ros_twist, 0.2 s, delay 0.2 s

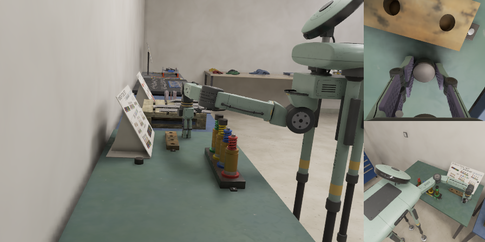R 631 -462 21, 0 0 -100, 26 -97 0, 37. Base. Camera 806 1280 485, -9 -97 -22, -100 8 5

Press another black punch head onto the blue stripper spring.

twist: {linear: {x: -0.006, y: 0.039, z: 0.060}, angular: {x: 0.00, y: 0.00, z: 0.00}}
gripper: {position: 0.000}
cmd_vel: {linear: {x: 0.000, y: 0.000}, angular: {z: 0.00}}
